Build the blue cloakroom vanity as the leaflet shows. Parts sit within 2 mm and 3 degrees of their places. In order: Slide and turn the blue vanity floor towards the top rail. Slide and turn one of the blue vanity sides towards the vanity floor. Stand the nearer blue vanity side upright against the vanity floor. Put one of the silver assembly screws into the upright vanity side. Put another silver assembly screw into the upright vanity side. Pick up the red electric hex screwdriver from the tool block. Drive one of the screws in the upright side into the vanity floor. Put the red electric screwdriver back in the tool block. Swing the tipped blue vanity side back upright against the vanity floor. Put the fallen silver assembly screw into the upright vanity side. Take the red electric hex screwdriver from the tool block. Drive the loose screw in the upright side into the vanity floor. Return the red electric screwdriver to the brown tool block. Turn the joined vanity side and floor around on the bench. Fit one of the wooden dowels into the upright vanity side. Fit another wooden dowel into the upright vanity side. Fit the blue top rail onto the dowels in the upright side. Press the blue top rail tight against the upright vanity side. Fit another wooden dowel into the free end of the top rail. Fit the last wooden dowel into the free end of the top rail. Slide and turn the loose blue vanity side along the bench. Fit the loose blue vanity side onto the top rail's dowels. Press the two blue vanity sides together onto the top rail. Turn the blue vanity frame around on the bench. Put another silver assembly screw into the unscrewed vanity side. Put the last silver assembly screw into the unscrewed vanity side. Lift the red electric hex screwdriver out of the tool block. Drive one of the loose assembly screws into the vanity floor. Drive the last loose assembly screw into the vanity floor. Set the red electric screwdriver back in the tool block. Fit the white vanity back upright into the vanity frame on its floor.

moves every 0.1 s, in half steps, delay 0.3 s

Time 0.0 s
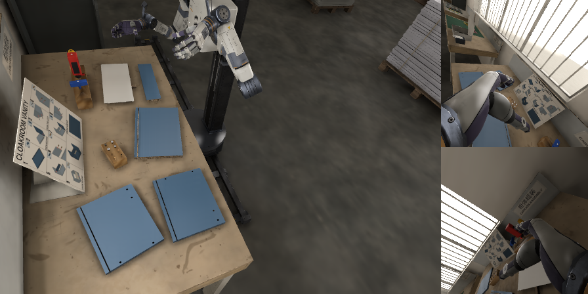C550 R406695595505495400400502495096t515488623i521606624m504606625r487607622l472604602e466745701 L481642496411544486486503599096t515512623i521394624m504394625r487393622l472396602e567684500

hold
B500503500
B500512500
B500525500
B500538500
B500549500
B500557500
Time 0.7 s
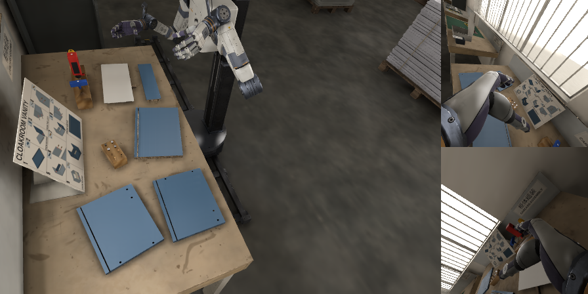C550 R407695592505495400400502495096t515488623i521606624m504606625r487607622l472604602e468745697 L482641493412544486486503599096t515512623i521394624m504394625r487393622l472396602e569684495

B500562499
B500566499
B500567499
B500564500
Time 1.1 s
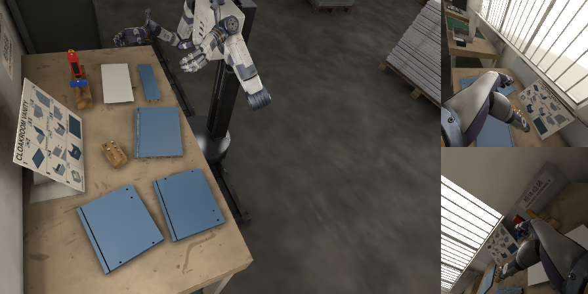C550 R417695570504495400400502495096t515488623i521606624m504606625r487607622l472604602e477745676 L492642471411544486486503599096t515512623i521394624m504394625r487393622l472396602e578684475

B500559500
B500552500
B500543500
B500532500
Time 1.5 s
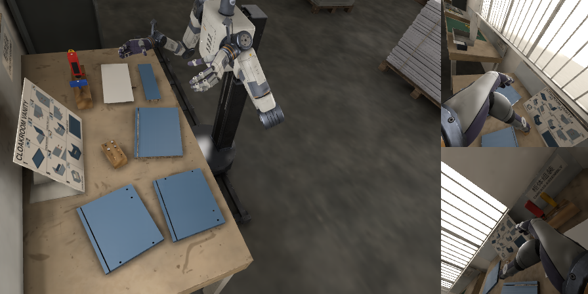C550 R428695545504495400400502496096t515488623i521606624m504606625r487607622l472604602e488745651 L503642445411544487486502599096t515512623i521394624m504394625r487393622l472396602e588684450

B500519500
B500508500
hold
hold
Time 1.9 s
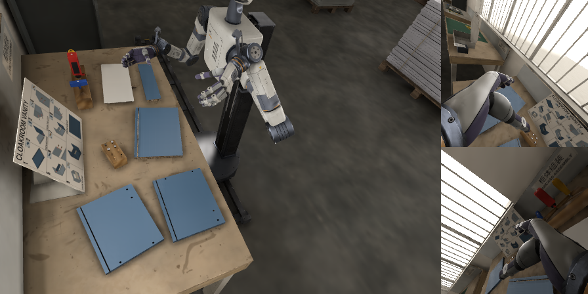C550 R434695531504495400400502496096t515488623i521606624m504606625r487607622l472604602e493745638 L509642432411544487486502599096t515512623i521394624m504394625r487393622l472396602e594684436

hold
hold
hold
hold
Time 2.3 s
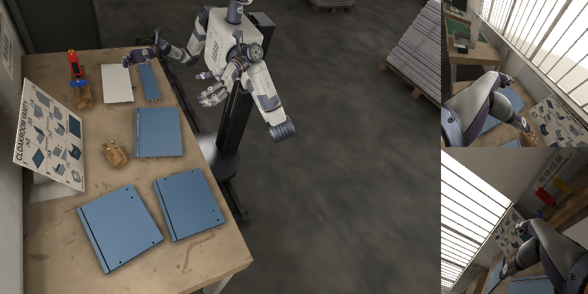C550 R433695533504495400400502496096t515488623i521606624m504606625r487607622l472604602e493745638 L508641433411544486486503599096t515512623i521394624m504394625r487393622l472396602e594684436

hold
hold
hold
R502500499501500502500 L498502497
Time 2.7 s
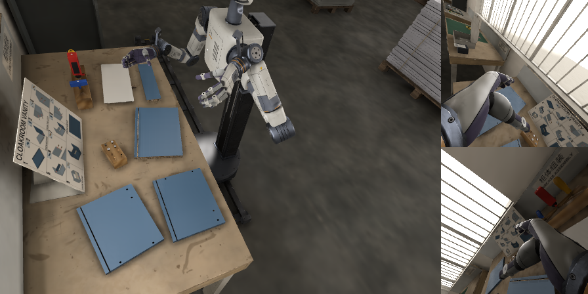C550 R434695532504495400400502496096t515488623i521606624m504606625r487607622l472604602e493745638 L508642433411544486486503599096t515512623i521394624m504394625r487393622l472396602e594684436

R509506492504498507500 L484504482502506503500
R520512483509496514500 L468508464505512508500
R533520470514494522500 L445516443507520515500
R543524459518492529500 L428526432506526517500
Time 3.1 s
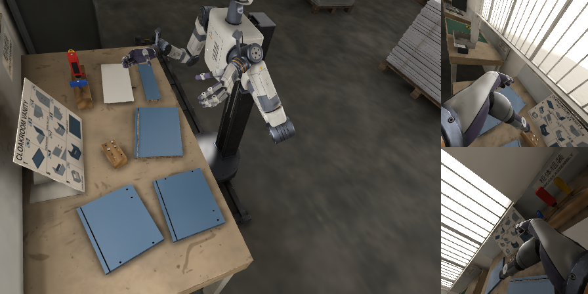C550 R434696532505496400400500495096t515488623i521606624m504606625r487607622l472604602e493745638 L507642431411544488488502599096t515512623i521394624m504394625r487393622l472396602e594685436

R547526454520490532500 L417540437499530517500
R548526456520490532500 L413552453489530516500e506536517
R549526457520490532500 L416558480481530515500e511532517
R549528457520490532500 L423562502475528513500
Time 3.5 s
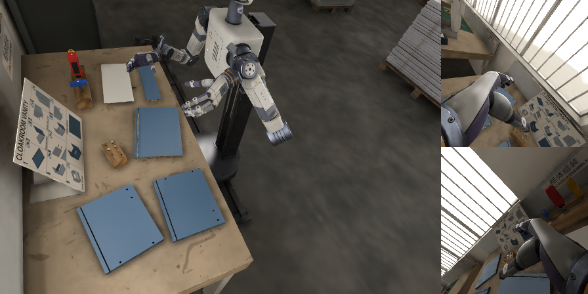C550 R442701524509509401402483489096t515488623i521606624m504606625r487607622l472604602e493745637 L493646420406535505505499600096t515512623i521394624m504394625r487393622l472396602e595692439

R550528456521490534500 L432560520471528511500
R549526455521490534500 L437560531470526509500
R549526455521490534500 L442558539470526509500
R549528455520490532500 L444556543470528509500
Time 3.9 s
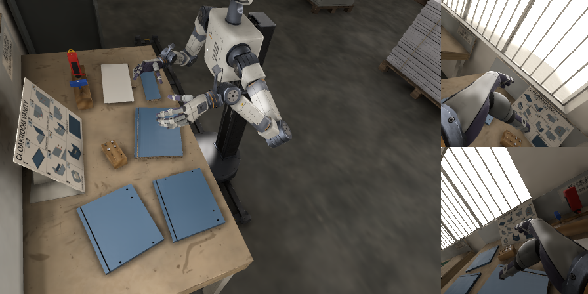C550 R452707515512526404409464479096t515488623i521606624m504606625r487607622l472604602e490745635 L478658420406528519524515596096t515512623i521394624m504394625r487393622l472396602e596698441

R550528456520490532500e481498474 L450552544470528509500
R552526455520490532500e479498471 L452550547470528509500
R549528455521490534500e480498465 L453550549471528511500
R549528455520490532500e483500461 L454550551471528511500
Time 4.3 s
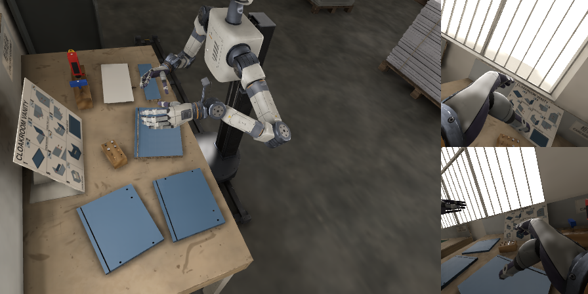C550 R462713506510542410421448467096t515488623i521606624m504606625r487607622l472604602e488745630 L467669428409527531540536585096t515512623i521394624m504394625r487393622l472396602e595699442

R551528453520490532500e485500457 L457548551473528510500
R552528455521490534500e485498455 L458548550472528508500
R552526455521490534500e486496452 L460548549472528508500
R552528455520492532500e488496451 L462548548472528508500
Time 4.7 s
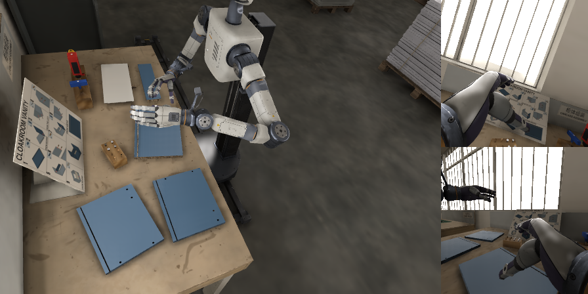C550 R472719497504557418437438454096t515488623i521606624m504606625r487607622l472604602e484745622 L458679439414528543551554567096t515512623i521394624m504394625r487393622l472396602e591696439

R551528453520492532500e490494447 L463548547472528508500
R551528453520490532500 L467548545475530509500
R552528455520490532500 L470550545474530507500
R550528456519490530500 L470550545474530507500
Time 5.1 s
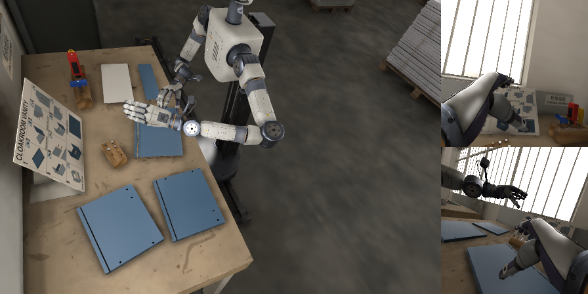C550 R482725488494568427455433441096t515488623i521606624m504606625r487607622l472604602e482745612 L450688449421532553558569543096t515512623i521394624m504394625r487393622l472396602e583691434

R541524464516492525500 L471548547474530507500
R531516474513494520500 L470548545474530507500
R516508488 L470546543474530507500
R507502496 L471546540474530507500
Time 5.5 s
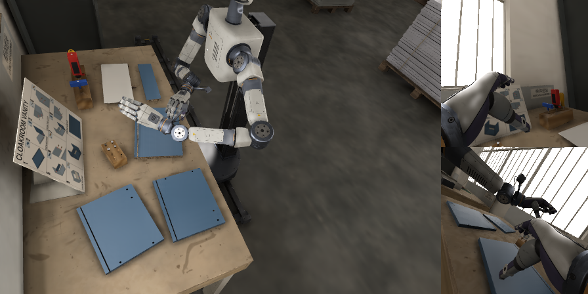C550 R491731480484575436473434429096t515488623i521606624m504606625r487607622l472604602e482743601 L444698459431538562559579517096t515512623i521394624m504394625r487393622l472396602e571693432

R500500500500500500500 L474544538473530505500
L476544534474530504500
L478544528474530504500
L480544525474532504500
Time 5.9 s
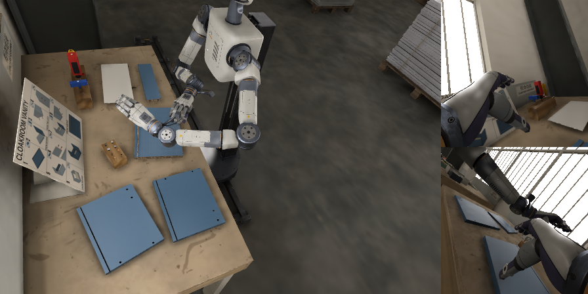C550 R493732478481576438477436427096t515488623i521606624m504606625r487607622l472604602e482743599 L439708467443547567556582490096t515512623i521394624m504394625r487393622l472396602e559696432

L481544522473532503500
L482542521473530503500
L482542521473530503500
L482542521475532502500
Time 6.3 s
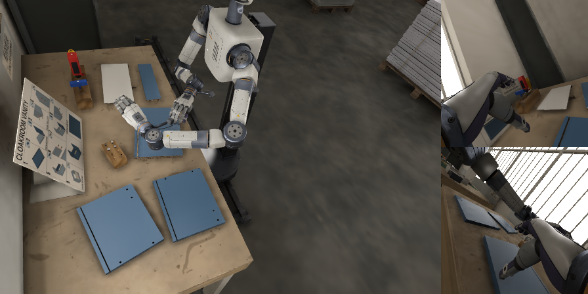C550 R493732478481576439477436427096t515488623i521606624m504606625r487607622l472604602e482743599 L436717473456558569548580464096t515512623i521394624m504394625r487393622l472396602e545697434

L482542521475532502500
L482542521475530502500
L486534519478524502500
L490526514482518502500
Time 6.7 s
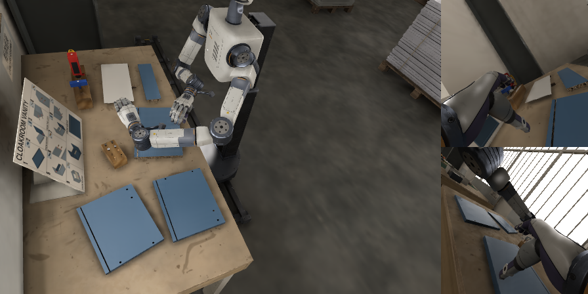C550 R493732478481576438477435427096t515488623i521606624m504606625r487607622l472604602e482743599 L433726477470569566536572441096t515512623i521394624m504394625r487393622l472396602e532697437

L494514506491510501500
L498504501
hold
hold
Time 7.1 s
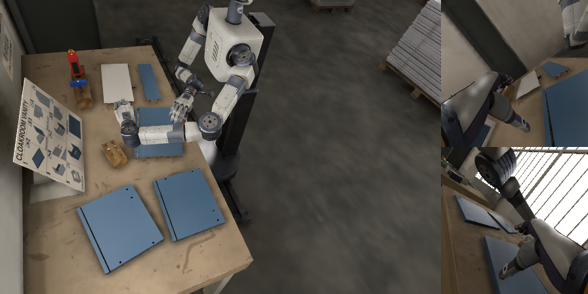C550 R493732478481576438477435427096t515488623i521606624m504606625r487607622l472604602e482743599 L431732479477576561526565428096t515512623i521394624m504394625r487393622l472396602e523696441

R498526497 L499526498
R497552495e507508515 L497552495
R497562495 L498564497
R498552497 L499552498
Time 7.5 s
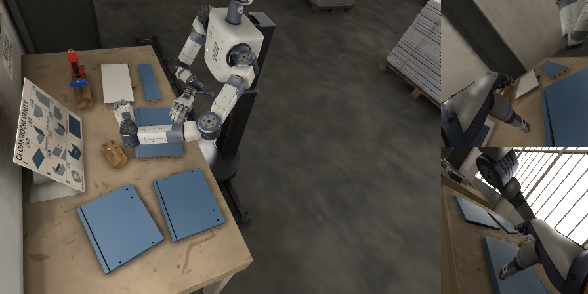C550 R493733478481576438477435427096t515488623i521606624m504606625r487607622l472604602e482743599 L431733479477576561526565428096t515512623i521394624m504394625r487393622l472396602e522696441

R494532499 L507530500
R487512499500502500500 L515510502
R477502498 L524502501
R473502498500502500500 L527502497499494498500
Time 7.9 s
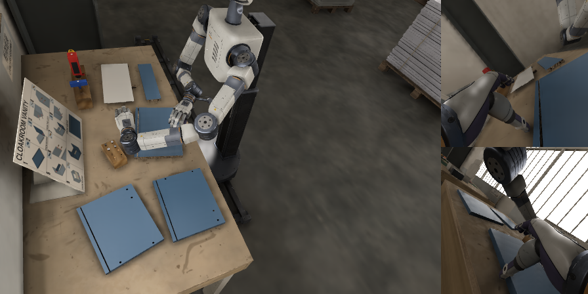C550 R492744477481576438477435427096t515488623i521606624m504606625r487607622l472604602e484745602 L431744479477576561526565429096t515512623i521394624m504394625r487393622l472396602e520701444

R475502506500500500500 L526502486500484500500
R482502513501498502500t496500500 L524502475500474500500t504502500
R490502521499494503500t492500500 L525500465502466499500t508504499
R488502526499492503500t488501500 L525500461501462497500t511507499
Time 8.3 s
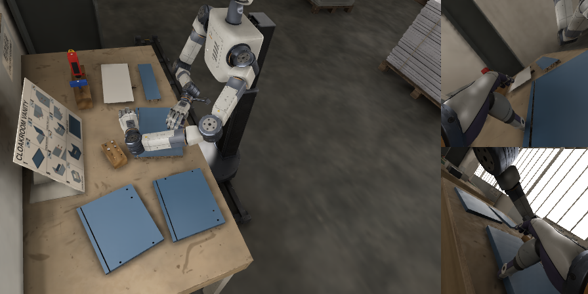C550 R488744477481577439476436427096t521487623i521606624m504606625r487607622l472604602e483744603 L435744478475577559529564429096t509509623i521394624m504394625r487393622l472396602e528701441

R483502530t486502500 L525500461501460497500t512507499
R477502531499496503500t485503500 L526502462502460499500t514507499
R470502531t484505500 L527502464502458499500t515506499
R464504532500500504500t483506501 L529502467501458497500t516506499
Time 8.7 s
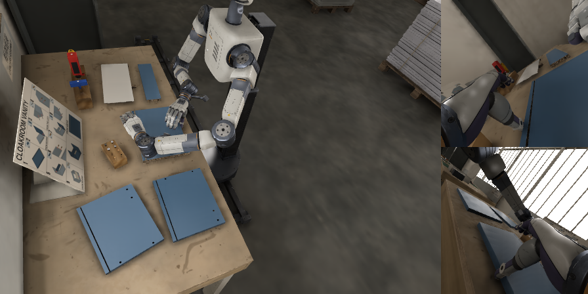C550 R487744482484577438478436426096t523485622i521606624m504606625r487607622l472604602e479743608 L438744470461577551545564438096t508510623i521394624m504394625r487393622l472396602e542700435

R458504534500504504500t483508501e475488539 L529502475501458497500t517507498
R450504534500506504500t483509501 L528502480502458499500t517506498
R442504535499508506500t484511502 L527502487503460498500t517505498
R434504535499510506500t485513502 L528504492503460498500t517504499
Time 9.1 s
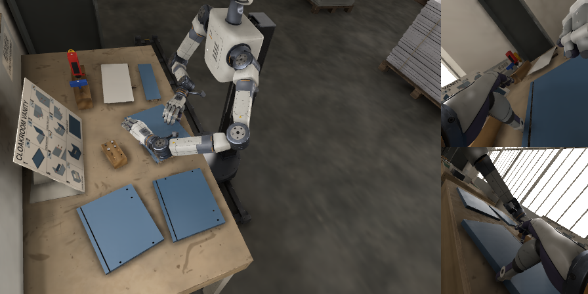C550 R483743489484577439477437426096t518482621i521606624m504606625r487607622l472604602e476742615 L443744463449577539560564452096t510512623i521394624m504394625r487393622l472396602e557698433

R428504536498514504500t487515503 L526504500503458498500
R423504535496516505500t490517504 L526504507503458498500t518503499
R415504535496518505500t493518504 L522504517504460500500t517503499
R410504533496518505500t497519505e492490536 L521504525504462500500
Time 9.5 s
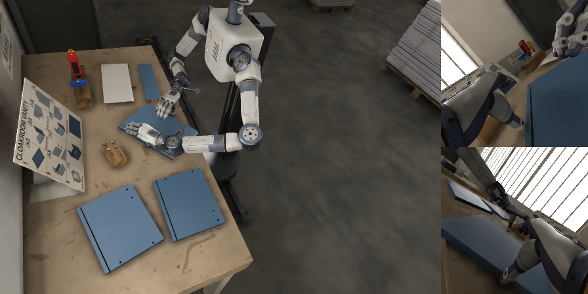C550 R472744497479578441472437427096t510481620i521606624m504606625r487607622l472604602e473740623 L447744459440576523570564470096t513513622i521394624m504394625r487393622l472396602e569698433

R407502533498518504500t501520506 L516504533504464500500t516502499
R405502529498518504500t505519506 L513504539504466500500
R407500528497516502500t508518506 L508504547504470500500
R410498526497512502500t511516506 L504504552504472500500t515501499
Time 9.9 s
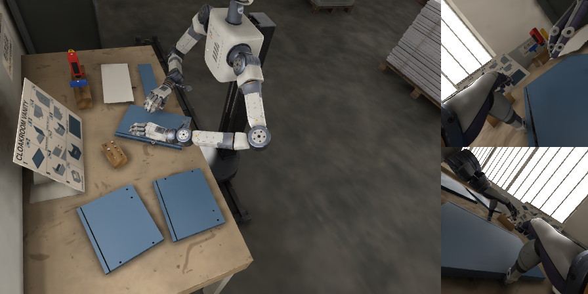C550 R455744505471578445463437431096t502485620i521606624m504606625r487607622l472604602e471738630 L451744461436577508576564488096t515514622i521394624m504394625r487393622l472396602e578705438

R426498521496508500500t514515505 L501504549503478501500t515500500
R446496513496506500500t515513505 L499504539504484502500t514499500
R473496503t516511504 L499504524t514498500
Rt516509503
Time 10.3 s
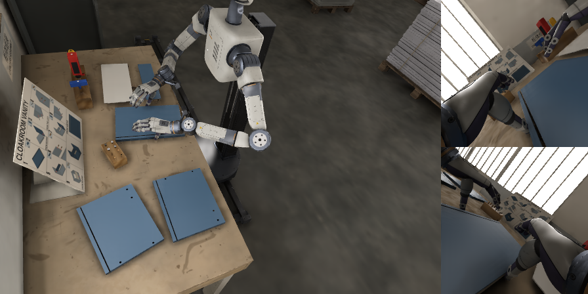C550 R438744511465578448458437435096t504492623i521606624m504606625r487607622l472604602e468734635 L453744468436577497577564501096t516515622i521394624m504394625r487393622l472396602e581715445

Rt516508503 Lt515497501
Rt517507503 Lt517497501
Rt517507502 Lt516497501
R510498494t518506502 L502504511t515496501
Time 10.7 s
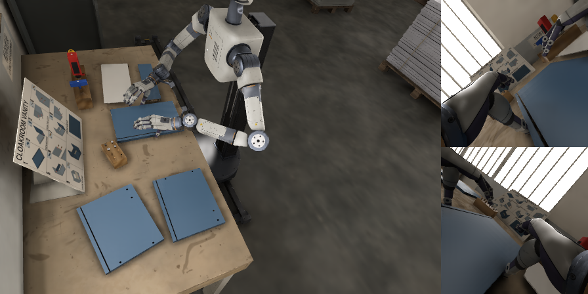C550 R433744513464577448458437435096t509492624i521606624m504606625r487607622l472604602e467733636 L453744470436577495577564503096t515515622i521394624m504394625r487393622l472396602e581718447

R517498496496498498500t518505502 L509504514506496501500
R522498498t519505502 L515502516506494501500
R525498498496496498500t519504501 L518502517504492502500
R522498498t519504501e506502501 L515502516
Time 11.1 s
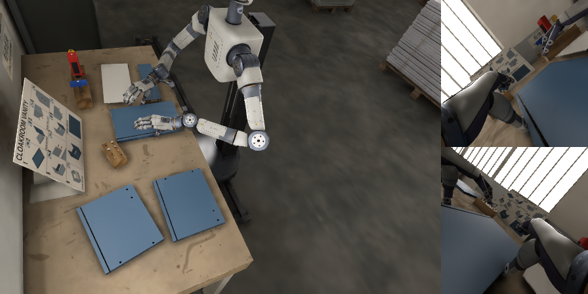C550 R434744513464577448458436435096t511492624i521606624m504606625r487607622l472604602e467733637 L454744470437577495577564503096t514512623i521394624m504394625r487393622l472396602e582718447

Rt519504501
R512500493t519504501 Lt517497501
Rt518504501
hold
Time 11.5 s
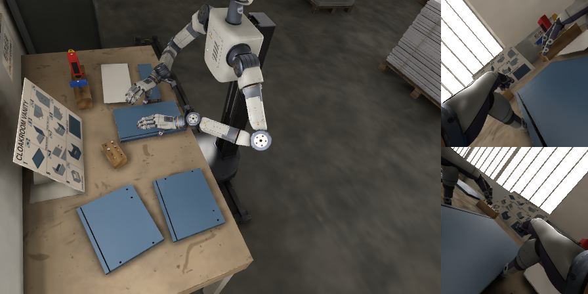C550 R436744514465577447460436434096t514490623i521606624m504606625r487607622l472604602e466732638 L457744472437577493577564505096t514513623i521394624m504394625r487393622l472396602e585718449

R510500494 L498502508
R506500498t519504501 L501502502t517496501
R502500506 L503502493
R498500511 L503502486
R497498514t514503500 L502496485
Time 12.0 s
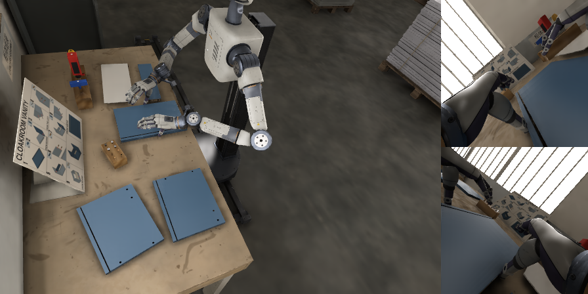C550 R436744514465577447460436434096t515489623i521606624m504606625r487607622l472604602e466732639 L457744471437577493577564505096t515513623i521394624m504394625r487393622l472396602e585718449

R500482507 L501462490t509497500
R502464506t507501499 L501430497t506497500e493458467
R501448516497506499500t503501500 L499438503t502498500e491464470
R497448540499512498500t495500500 L500474500t492502500e497484488
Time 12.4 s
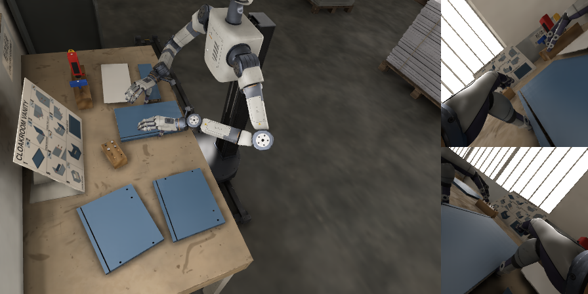C550 R435744517465577446460436435096t527490624i521606624m504606625r487607622l472604602e466731642 L458743468437577494577564506096t525512623i521394624m504394625r487393622l472396602e586716448

R493464571500520500500t486497500 Lt489503500
R487482596500528500500t486497500e534490568 Lt490503500
R489494609500532500500e545490578 Lt493501500
R488496607500530500500t496499500
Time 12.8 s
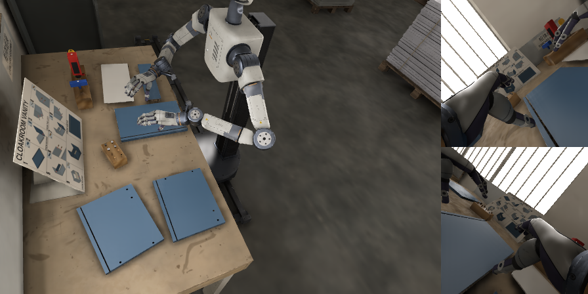C550 R434734522463577448456436437096t528490623i521606624m504606625r487607622l472604602e466728647 L458734468436577494576564507096t524511623i521394624m504394625r487393622l472396602e585711444

R489498587500524500500t498500500
R491498565501518502500
R495500534501510502500
hold
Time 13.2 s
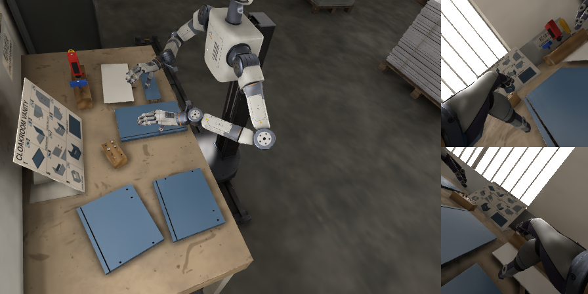C550 R432733543453577456444436448096t516487623i521606624m504606625r487607622l472604602e475725661 L458734469436577494576564507096t516512623i521394624m504394625r487393622l472396602e585711444

hold
hold
B500501502
B500503508
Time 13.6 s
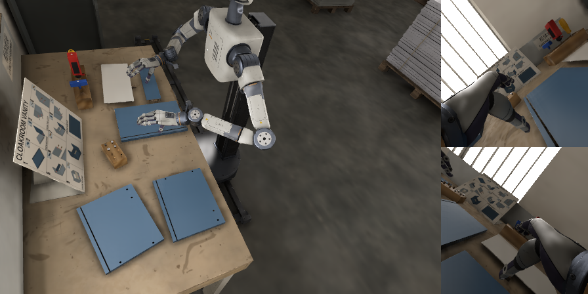C550 R431733550450576459441436451096t515488623i521606624m504606625r487607622l472604602e477724664 L458734468436577494576564507096t515512623i521394624m504394625r487393622l472396602e585711444

B500506518
B500509528
B500512538
B501515546
B502519554
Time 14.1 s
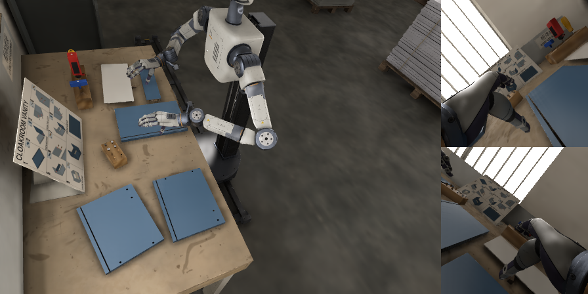C550 R432733544452576457443436449096t515488623i521606624m504606625r487607622l472604602e474724658 L462734464436577491576564509096t515512623i521394624m504394625r487393622l472396602e592711444

B502522561
B503524567
B505525573
B507527578
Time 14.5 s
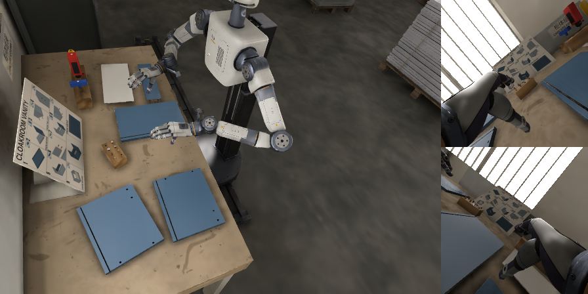C550 R439733521458576451451436442096t515488623i521606624m504606625r487607622l472604602e464725638 L480734446438577483574564520096t515512623i521394624m504394625r487393622l472396602e614711444

B509528580
B511529583
B513529585
B514527583
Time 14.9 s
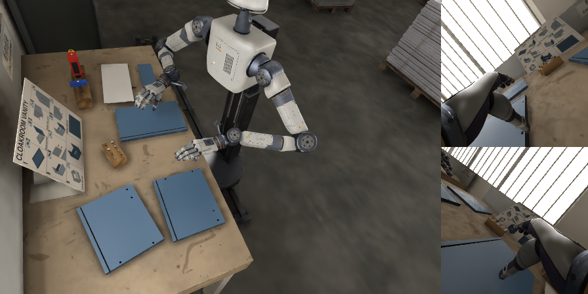C550 R456733486469576443464436432096t515488623i521606624m504606625r487607622l472604602e454725605 L512734422443577470568564536096t515512623i521394624m504394625r487393622l472396602e643711449

B516526582
B517524580
B517522576
B516519571
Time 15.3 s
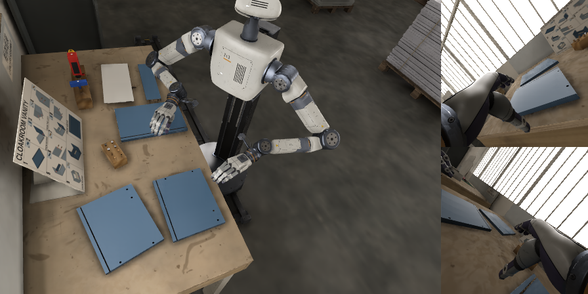C550 R480733450484577438482436426096t515488623i521606624m504606625r487607622l472604602e449725565 L551734401452577457557564551096t515512623i521394624m504394625r487393622l472396602e670711460

R499498503 B516516567
B515513559
B514511552
B512509544
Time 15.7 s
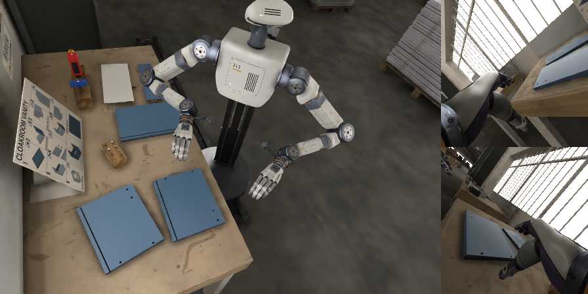C550 R507733423498577436499436423096t515488623i521606624m504606625r487607622l472604602e450725529 L586734391463577448544564562096t515512623i521394624m504394625r487393622l472396602e689711473

B509507535
B507505526
B505502516
B502501507
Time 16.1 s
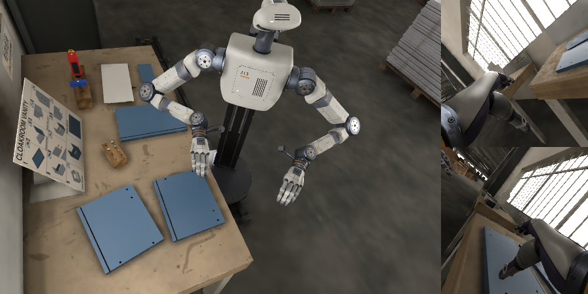C550 R525733409508577436510436424096t515488623i521606624m504606625r487607622l472604602e454724507 L609734388471577443535564568096t515512623i521394624m504394625r487393622l472396602e698711484

hold
hold
hold
hold
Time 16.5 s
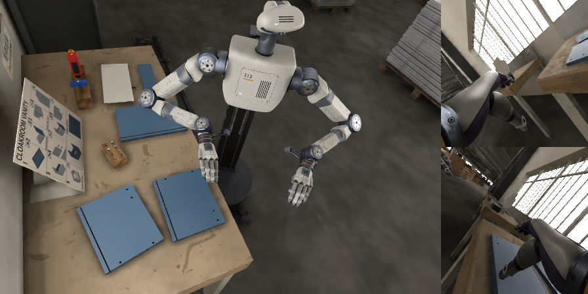C550 R531733405510577437513436425096t515488623i521606624m504606625r487607622l472604602e455724502 L615734388473577442532564570096t515512623i521394624m504394625r487393622l472396602e700711486

hold
R468500501502510499500 L480500491500504500500
R438500504502522496500 L457498480500510500500
R415500504498530497500 L428498465500516500500
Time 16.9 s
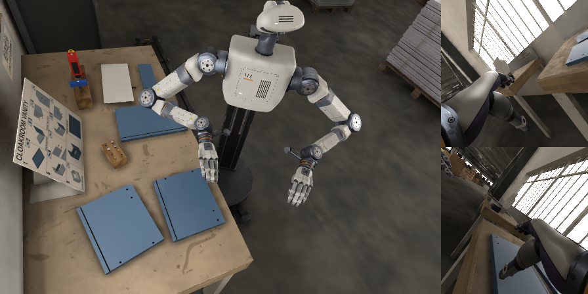C550 R531733405510576436513436425096t515488623i521606624m504606625r487607622l472604602e455724502 L615734388473577442532564570096t515512623i521394624m504394625r487393622l472396602e700711486

R409502503494534499500e488490541 L408500456500520500500
R401502501493534500500e482480540 L398498451500524500500
R397502502496532500500e476470537 L395498450500524500500
R392500505499528503500e467452533 L397496449500524500500
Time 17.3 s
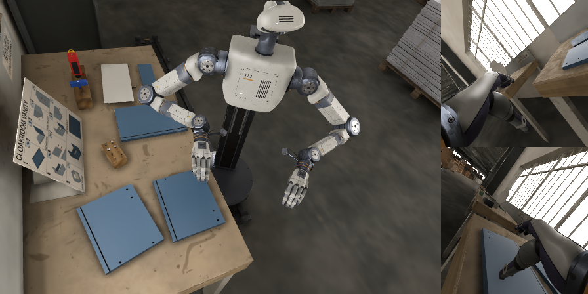C550 R518733406502576435500435424096t515488623i521606624m504606625r487607622l472604602e452722510 L605734383469577444537564567096t515512623i521394624m504394625r487393622l472396602e694715474

R394500508504524502500e461442527 L393498452500524500500
R413498505506518501500e464444518 L396498452500524500500
R438500504506512498500 L398500451501524502500
R468500501 L399498448501524502500
